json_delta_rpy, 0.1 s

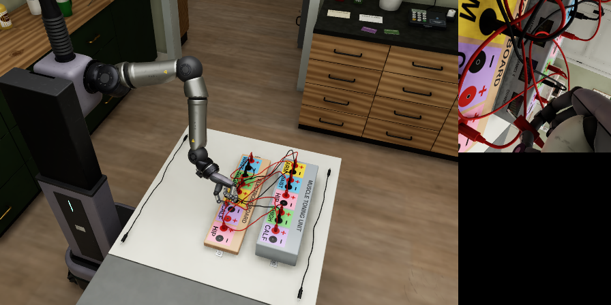R -91 -648 107, -77 -32 -55, 38 -92 -1, 0, tips 18 30 90, 15 47 92, 5 38 53, -8 36 46. Base. Camera -892 -941 1185, 68 24 -69, 34 -94 1

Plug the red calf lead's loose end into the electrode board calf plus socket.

{"arm": {"position": {"x": -0.2, "y": -0.2, "z": -2.0}}}
